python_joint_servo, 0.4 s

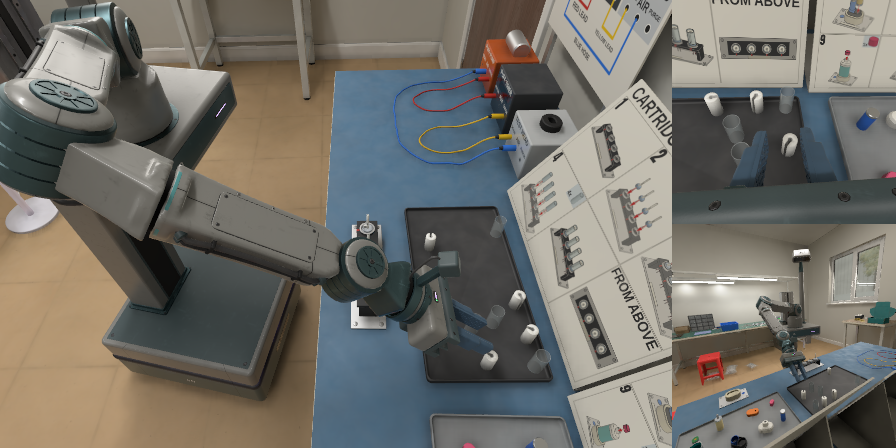R joints 63 76 53 86 34 -7 71, 735 -272 86, 81 7 -58, 18 -97 14, 30. Torso joints 533. Base. Camera 617 -579 652, -18 63 -76, 97 22 -4
arm.servo_j([1.094, 1.324, 0.927, 1.508, 0.586, -0.117, 1.242])
arm.gripper.move(0.030)
torso.move(0.533)
base.move(0.000, 0.000, 0.000)

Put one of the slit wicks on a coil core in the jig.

arm.servo_j([1.066, 1.383, 0.972, 1.465, 0.630, -0.247, 1.398])
torso.move(0.534)
